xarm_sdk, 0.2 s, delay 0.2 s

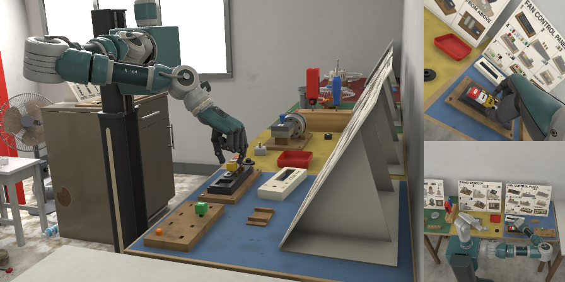R 449 -334 67, 2 1 -100, 100 3 2, 18, tips 15 24 125, 15 69 125, 7 45 71, -10 39 63, -22 39 58. Camera 824 -1332 383, -38 89 -24, 92 38 -6
arm.set_servo_cartesian([448.6, -333.9, 66.8, 178.7, -0.3, 91.8])
arm.set_gripper_position(157)
arm.move_thumb(15.5, 24.3, 124.6)
arm.move_index(15.1, 69.3, 125.4)
arm.move_middle(6.7, 44.8, 71.1)
arm.move_ring(-10.0, 39.5, 63.4)
arm.move_little(-21.9, 39.1, 57.9)

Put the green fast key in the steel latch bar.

arm.set_servo_cartesian([452.0, -383.4, 101.2, 178.8, -0.2, 91.8])
arm.set_gripper_position(156)
arm.move_thumb(15.7, 24.9, 124.7)
arm.move_index(15.1, 68.9, 125.4)
arm.move_middle(5.7, 44.3, 73.3)
arm.move_ring(-10.0, 40.2, 65.6)
arm.move_little(-21.6, 39.2, 59.2)
